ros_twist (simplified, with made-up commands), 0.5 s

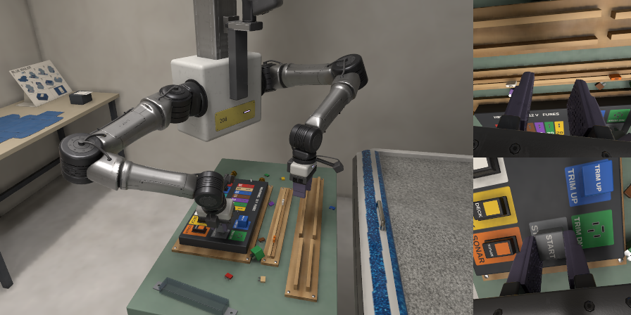R 335 -320 75, -21 35 -91, 86 51 0, 27. L 450 -76 129, 0 0 -100, 27 -96 0, 39. Base. Camera 980 -877 705, -64 63 -44, 71 71 -2

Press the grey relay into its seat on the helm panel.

right_twist: {linear: {x: -0.001, y: 0.001, z: -0.023}, angular: {x: -0.01, y: 0.00, z: 0.00}}
right_gripper: {position: 0.000}
left_twist: {linear: {x: 0.000, y: 0.000, z: 0.000}, angular: {x: 0.00, y: 0.00, z: 0.00}}
left_gripper: {position: 0.039}
cmd_vel: {linear: {x: 0.000, y: 0.000}, angular: {z: 0.000}}
